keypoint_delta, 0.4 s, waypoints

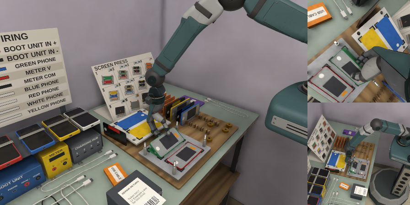R 47 489 669, 55 74 -40, -56 68 48, 29, tips 15 25 125, 24 69 125, 6 69 125. Base. Camera 563, 0 46 89, 100 -1 0

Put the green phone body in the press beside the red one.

R520507506444544502442522508t500500500i500500500m500500500 B500500500
